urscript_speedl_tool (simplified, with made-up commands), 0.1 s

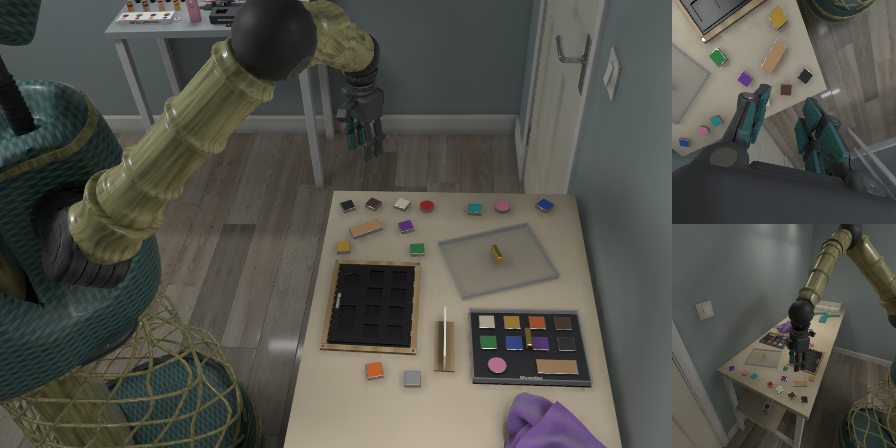R -20 925 1207, -1 100 -1, -63 0 78, 44. Base. Camera 1136, -6 69 72, 100 9 0

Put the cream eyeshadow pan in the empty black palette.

speedl(in_tool([-0.098, -0.051, 0.210, -0.01, 0.03, -0.30]), a=5)
rq_move(155)
set_base([0.000, 0.000, 0.00])
